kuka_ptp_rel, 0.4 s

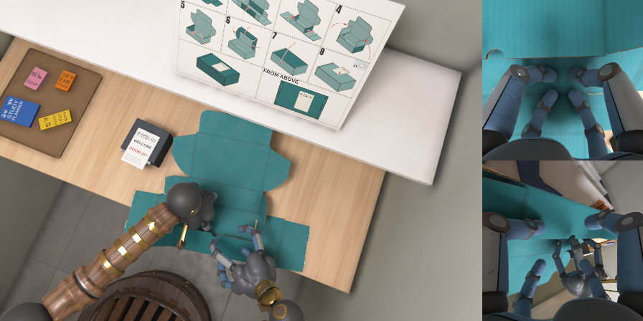R joints 68 -8 -37 99 40 -94 -115, 544 -239 75, 34 62 -70, -8 76 64, 90, tips 0 -50 176, 60 0 179, 0 60 179, -60 0 179. L joints -44 25 20 65 -9 -89 -11, 614 -94 20, 0 1 -100, -79 61 0, 36, tips 0 28 178, 27 -1 178, -1 -27 178, -29 1 179. Torso joints 564. Base. Camera 573 -261 1134, 21 8 -97, 35 -94 0

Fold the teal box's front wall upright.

R: PTP_REL {A1 -0.08, A2 0.03, A3 0.08, A4 -0.65, A5 0.00, A6 0.48, A7 -0.42}
R: GRIP(108.9)
R: SET_thumb({thumb_x 0.0, thumb_y -9.0, thumb_z 1.3})
L: GRIP(42.0)
L: SET_middle({middle_x 1.1, middle_y -2.8, middle_z 0.9})
L: SET_ring({ring_x -1.1, ring_y -1.2, ring_z 1.1})
